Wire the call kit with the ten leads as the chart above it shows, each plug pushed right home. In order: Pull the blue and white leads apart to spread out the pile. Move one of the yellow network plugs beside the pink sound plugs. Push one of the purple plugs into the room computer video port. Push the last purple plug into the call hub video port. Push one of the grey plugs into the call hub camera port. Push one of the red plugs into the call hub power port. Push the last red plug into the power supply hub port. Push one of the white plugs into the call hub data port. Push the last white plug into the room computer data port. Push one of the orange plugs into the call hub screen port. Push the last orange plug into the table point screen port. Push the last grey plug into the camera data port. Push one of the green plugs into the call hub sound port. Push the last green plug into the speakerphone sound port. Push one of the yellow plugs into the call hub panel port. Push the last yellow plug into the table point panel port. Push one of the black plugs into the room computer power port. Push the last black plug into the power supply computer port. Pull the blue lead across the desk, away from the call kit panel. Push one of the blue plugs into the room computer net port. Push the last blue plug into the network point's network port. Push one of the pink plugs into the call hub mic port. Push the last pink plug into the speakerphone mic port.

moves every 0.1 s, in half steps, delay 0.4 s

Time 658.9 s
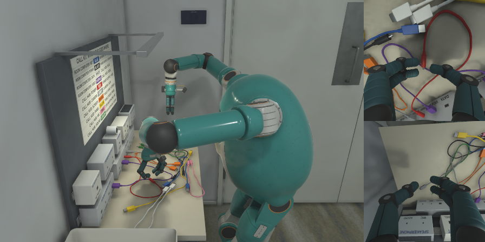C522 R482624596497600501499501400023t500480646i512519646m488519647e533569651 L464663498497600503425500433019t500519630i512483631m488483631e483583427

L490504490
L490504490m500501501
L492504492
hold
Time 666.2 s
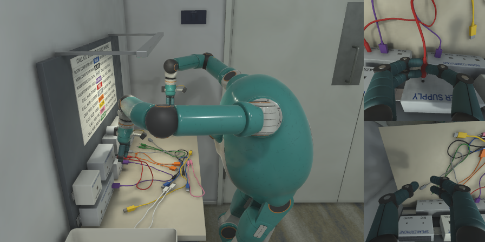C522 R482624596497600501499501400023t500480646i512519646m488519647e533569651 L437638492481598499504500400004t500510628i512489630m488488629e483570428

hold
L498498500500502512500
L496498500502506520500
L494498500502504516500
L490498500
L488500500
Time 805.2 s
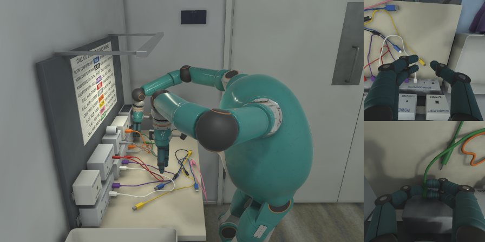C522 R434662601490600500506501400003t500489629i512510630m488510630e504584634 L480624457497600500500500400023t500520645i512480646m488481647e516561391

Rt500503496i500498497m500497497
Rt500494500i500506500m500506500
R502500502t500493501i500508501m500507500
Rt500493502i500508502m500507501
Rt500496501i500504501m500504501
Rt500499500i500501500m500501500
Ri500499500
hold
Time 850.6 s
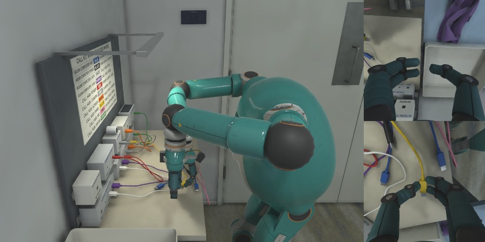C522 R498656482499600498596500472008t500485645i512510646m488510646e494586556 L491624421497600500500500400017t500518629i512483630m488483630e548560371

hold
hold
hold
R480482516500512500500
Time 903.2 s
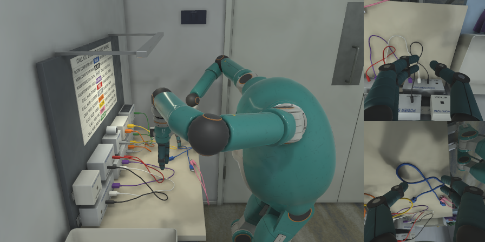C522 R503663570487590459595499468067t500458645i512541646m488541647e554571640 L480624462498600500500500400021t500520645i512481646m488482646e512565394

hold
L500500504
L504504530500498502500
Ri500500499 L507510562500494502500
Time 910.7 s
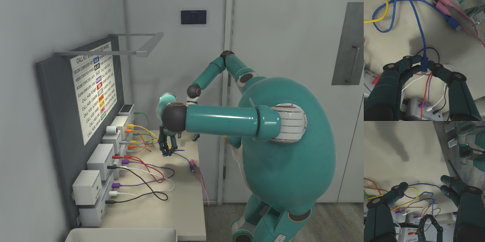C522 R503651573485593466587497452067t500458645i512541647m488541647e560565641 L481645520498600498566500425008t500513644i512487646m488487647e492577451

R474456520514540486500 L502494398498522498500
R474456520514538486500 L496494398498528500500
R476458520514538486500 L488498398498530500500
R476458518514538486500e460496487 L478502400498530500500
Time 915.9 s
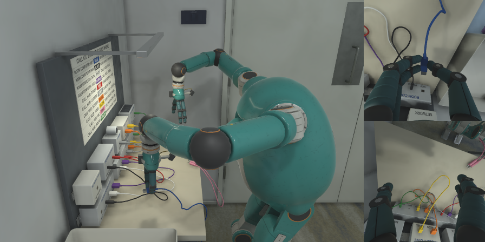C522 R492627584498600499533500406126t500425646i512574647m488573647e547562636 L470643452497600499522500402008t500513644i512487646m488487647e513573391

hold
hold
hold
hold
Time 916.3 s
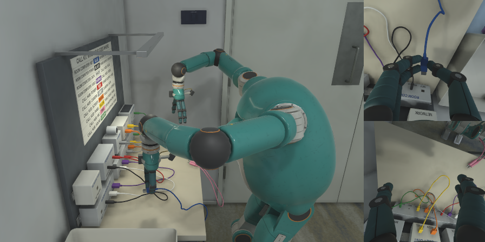C522 R492627584498600499533500406126t500425646i512574647m488573647e547562636 L470643452497600499522500402008t500513644i512487646m488487647e513573391

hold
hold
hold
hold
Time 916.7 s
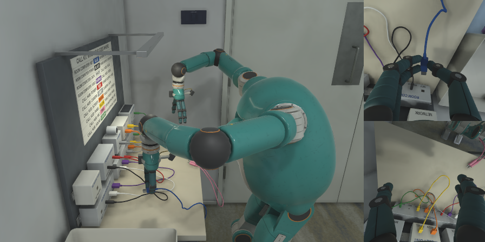C522 R492627584498600499533500406126t500425646i512574647m488573647e547562636 L470643452497600499522500402008t500513644i512487646m488487647e513573391

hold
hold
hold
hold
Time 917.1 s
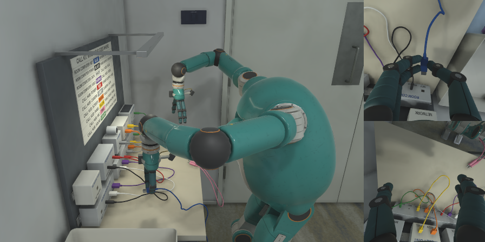C522 R492627584498600499533500406126t500425646i512574647m488573647e547562636 L470643452497600499522500402008t500513644i512487646m488487647e513573391

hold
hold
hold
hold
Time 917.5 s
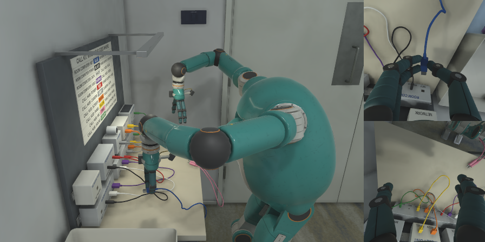C522 R492627584498600499533500406126t500425646i512574647m488573647e547562636 L470643452497600499522500402008t500513644i512487646m488487647e513573391

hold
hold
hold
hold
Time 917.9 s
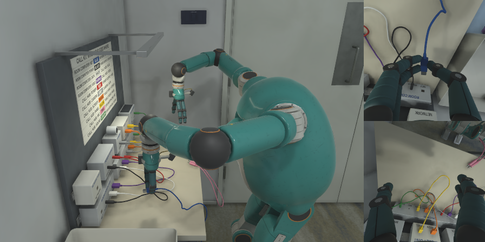C522 R492627584498600499533500406126t500425646i512574647m488573647e547562636 L470643452497600499522500402008t500513644i512487646m488487647e513573391

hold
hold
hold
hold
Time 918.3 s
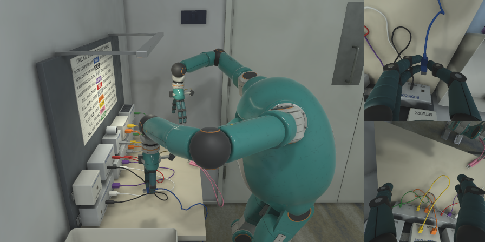C522 R492627584498600499533500406126t500425646i512574647m488573647e547562636 L470643452497600499522500402008t500513644i512487646m488487647e513573391

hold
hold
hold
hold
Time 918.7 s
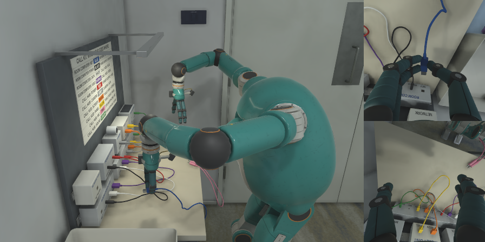C522 R492627584498600499533500406126t500425646i512574647m488573647e547562636 L470643452497600499522500402008t500513644i512487646m488487647e513573391

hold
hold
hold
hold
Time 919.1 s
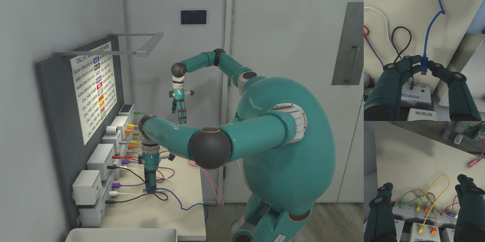C522 R492627584498600499533500406126t500425646i512574647m488573647e547562636 L470643452497600499522500402008t500513644i512487646m488487647e513573391

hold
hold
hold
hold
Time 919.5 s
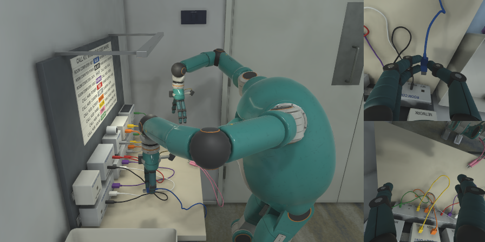C522 R492627584498600499533500406126t500425646i512574647m488573647e547562636 L470643452497600499522500402008t500513644i512487646m488487647e513573391

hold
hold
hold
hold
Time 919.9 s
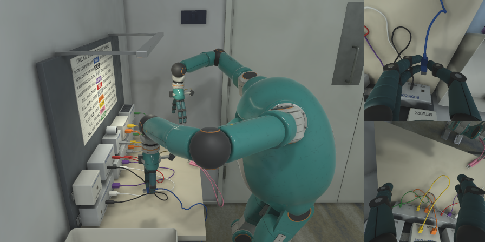C522 R492627584498600499533500406126t500425646i512574647m488573647e547562636 L470643452497600499522500402008t500513644i512487646m488487647e513573391

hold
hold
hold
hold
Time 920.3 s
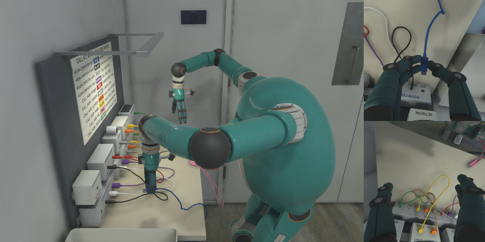C522 R492627584498600499533500406126t500425646i512574647m488573647e547562636 L470643452497600499522500402008t500513644i512487646m488487647e513573391

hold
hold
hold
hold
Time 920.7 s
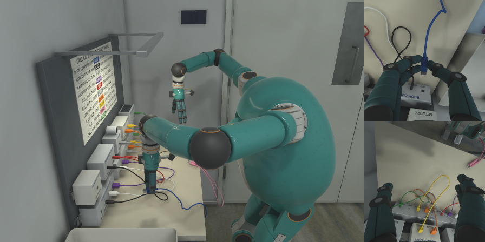C522 R492627584498600499533500406126t500425646i512574647m488573647e547562636 L470643452497600499522500402008t500513644i512487646m488487647e513573391

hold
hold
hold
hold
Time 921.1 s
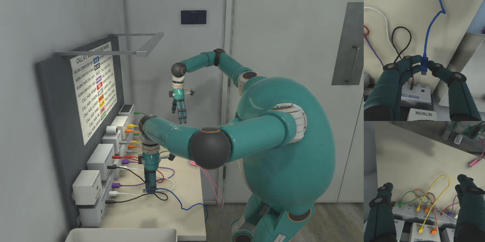C522 R492627584498600499533500406126t500425646i512574647m488573647e547562636 L470643452497600499522500402008t500513644i512487646m488487647e513573391

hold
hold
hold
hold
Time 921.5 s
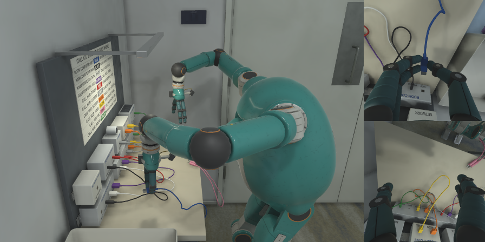C522 R492627584498600499533500406126t500425646i512574647m488573647e547562636 L470643452497600499522500402008t500513644i512487646m488487647e513573391

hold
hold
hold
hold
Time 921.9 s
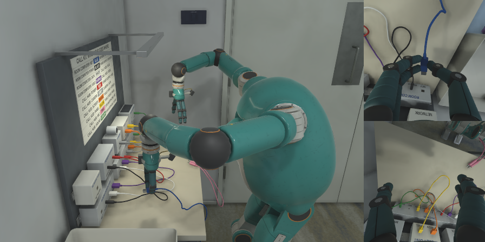C522 R492627584498600499533500406126t500425646i512574647m488573647e547562636 L470643452497600499522500402008t500513644i512487646m488487647e513573391

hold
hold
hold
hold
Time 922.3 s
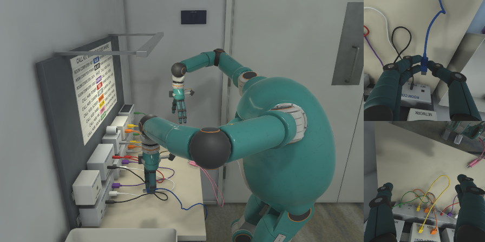C522 R492627584498600499533500406126t500425646i512574647m488573647e547562636 L470643452497600499522500402008t500513644i512487646m488487647e513573391

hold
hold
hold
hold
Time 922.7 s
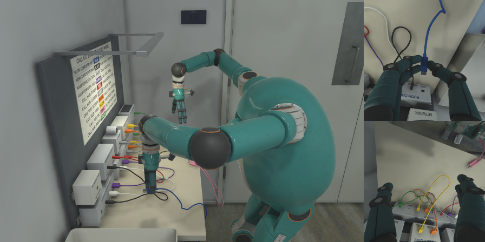C522 R492627584498600499533500406126t500425646i512574647m488573647e547562636 L470643452497600499522500402008t500513644i512487646m488487647e513573391

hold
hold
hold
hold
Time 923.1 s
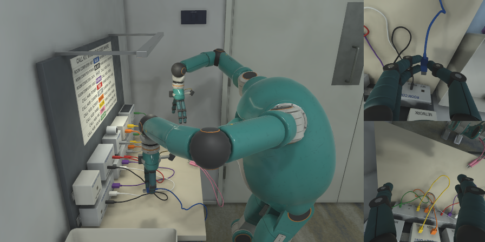C522 R492627584498600499533500406126t500425646i512574647m488573647e547562636 L470643452497600499522500402008t500513644i512487646m488487647e513573391

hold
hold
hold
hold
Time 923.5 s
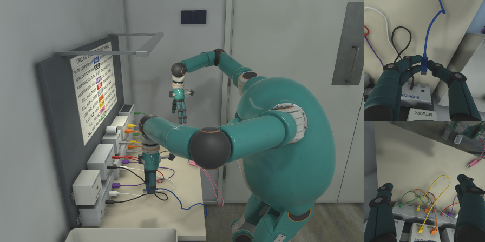C522 R492627584498600499533500406126t500425646i512574647m488573647e547562636 L470643452497600499522500402008t500513644i512487646m488487647e513573391

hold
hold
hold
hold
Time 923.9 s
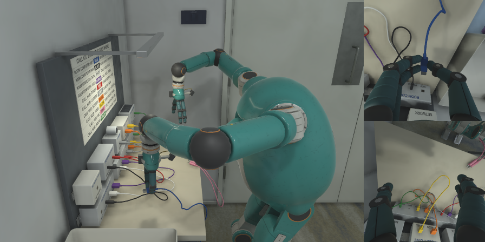C522 R492627584498600499533500406126t500425646i512574647m488573647e547562636 L470643452497600499522500402008t500513644i512487646m488487647e513573391

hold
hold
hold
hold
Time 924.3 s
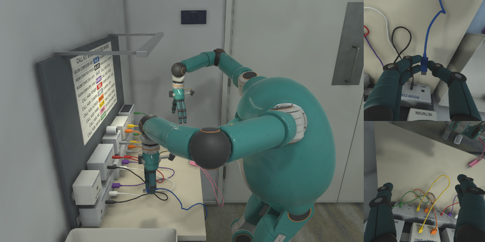C522 R492627584498600499533500406126t500425646i512574647m488573647e547562636 L470643452497600499522500402008t500513644i512487646m488487647e513573391

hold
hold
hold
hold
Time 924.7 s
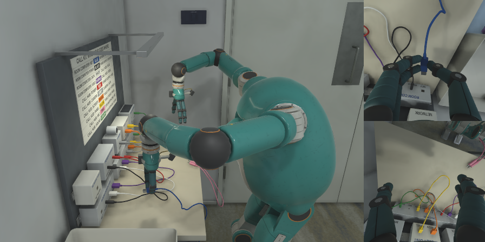C522 R492627584498600499533500406126t500425646i512574647m488573647e547562636 L470643452497600499522500402008t500513644i512487646m488487647e513573391

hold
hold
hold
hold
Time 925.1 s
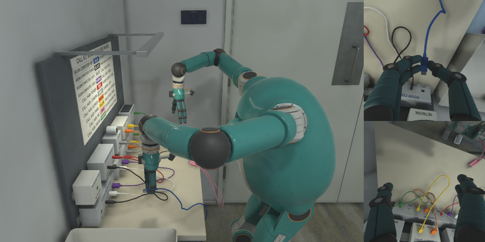C522 R492627584498600499533500406126t500425646i512574647m488573647e547562636 L470643452497600499522500402008t500513644i512487646m488487647e513573391

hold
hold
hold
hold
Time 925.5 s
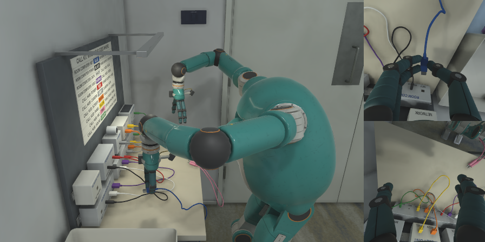C522 R492627584498600499533500406126t500425646i512574647m488573647e547562636 L470643452497600499522500402008t500513644i512487646m488487647e513573391

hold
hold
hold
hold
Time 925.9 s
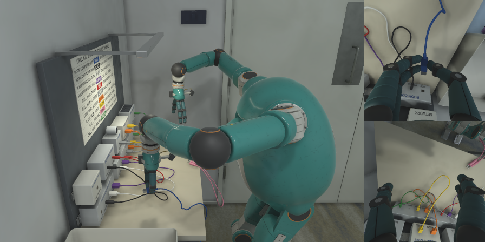C522 R492627584498600499533500406126t500425646i512574647m488573647e547562636 L470643452497600499522500402008t500513644i512487646m488487647e513573391

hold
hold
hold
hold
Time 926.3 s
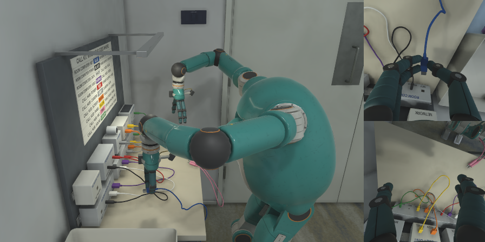C522 R492627584498600499533500406126t500425646i512574647m488573647e547562636 L470643452497600499522500402008t500513644i512487646m488487647e513573391

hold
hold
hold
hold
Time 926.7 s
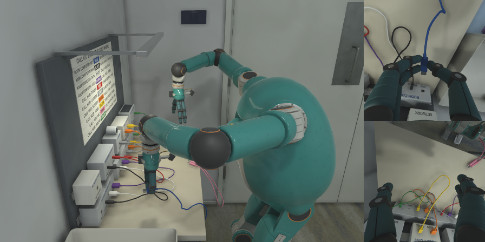C522 R492627584498600499533500406126t500425646i512574647m488573647e547562636 L470643452497600499522500402008t500513644i512487646m488487647e513573391

R510510474500508500500t500504500i500496500m500496500 L490472494500502500500e502480502
R519518448500518500500t500512500i500488500m500489500 L480442488500506500500
R525522436500528502500m500489500 L474428484500506502500
R527524432500536502500t500510499i500490499m500490499 L474430484500506500500
